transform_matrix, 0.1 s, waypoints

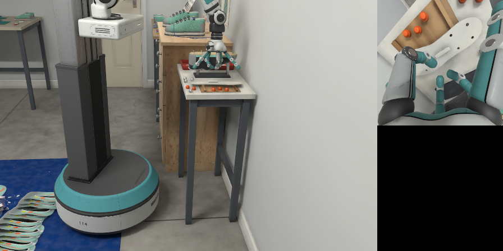R 585 139 899, 5 -16 -99, -33 93 -16, 30, tips 0 -23 132, 113 -36 129, 13 18 132, -14 19 132, -113 -37 129. Camera 830 -1531 1379, -20 88 -43, 97 23 3
matrix: -0.942 -0.332 0.049 0.585 -0.336 0.929 -0.155 0.139 0.006 -0.163 -0.987 0.899; gripper: 0.030; thumb: 0.000 -0.023 0.132; index: 0.113 -0.036 0.129; middle: 0.013 0.018 0.132; ring: -0.014 0.019 0.132; little: -0.113 -0.037 0.129

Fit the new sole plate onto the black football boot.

matrix: -0.942 -0.330 0.062 0.586 -0.336 0.926 -0.170 0.137 -0.001 -0.181 -0.983 0.890; gripper: 0.031; index: 0.113 -0.037 0.129; ring: -0.013 0.018 0.133
